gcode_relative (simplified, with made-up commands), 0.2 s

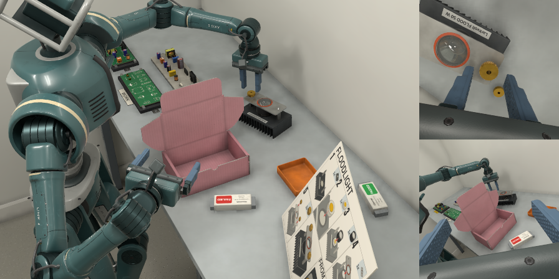R 348 -296 393, 23 97 -12, 96 -25 -12, 110. L 499 413 126, 1 -2 -100, -89 46 -1, 42. Base. Camera 576 -1331 1267, -10 78 -61, 99 8 -7

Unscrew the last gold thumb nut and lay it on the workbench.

T2 G91 G1 X-0.4 Y-0.8 Z-13.8
